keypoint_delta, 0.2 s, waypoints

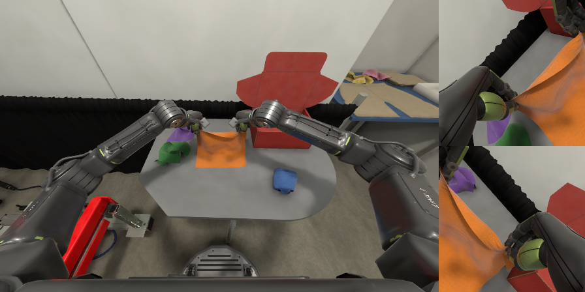R 91 429 470, -4 99 14, -30 -15 94, 0, tips 15 46 122, 21 58 125, 4 55 124, -12 53 122, -28 55 109. L -92 432 469, 4 99 13, -30 13 -94, 0, tips 15 -46 124, 23 -52 126, 3 -45 124, -13 -46 122, -28 -49 110. Base. Head 0 48. Camera 1360, 0 74 67, 100 0 0

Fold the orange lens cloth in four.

R500508509499501500499501500t503513494i499489496m501496498r500500500l500500500 L500509509499499500499499500t503477488i496518493m501505497l500500500 B500500500
